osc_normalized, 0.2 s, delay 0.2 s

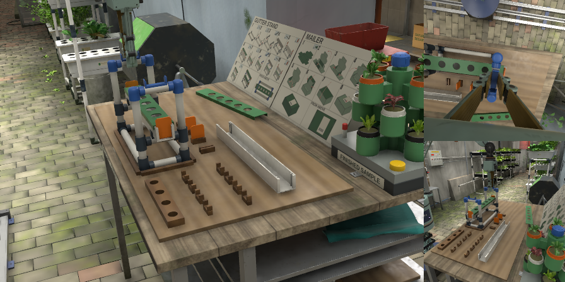R 754 286 258, 0 0 -100, 0 100 0, 20. Base. Camera 476 -1287 628, 29 87 -39, 93 -35 -7

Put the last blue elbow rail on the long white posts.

[0.000, 0.000, -0.003, 0.000, 0.000, 0.000, 1.00, 0.000, 0.000, 0.000]
